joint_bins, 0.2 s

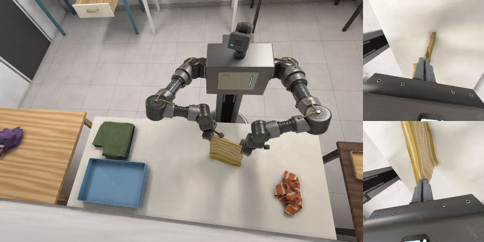R joints 109 27 -103 128 -67 11 -59, 408 -128 1086, -3 16 -99, 95 -31 -8, 3. L joints 107 13 -104 102 -71 21 71, 474 60 1086, -12 -10 -99, 94 -34 -8, 3. Torso joints 822. Base. Camera 859 -123 2270, -41 -16 -90, -11 99 -12

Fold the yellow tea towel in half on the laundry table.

132 130 131 128 130 140 113 7 136 137 126 149 138 133 157 8 127 128 128 128
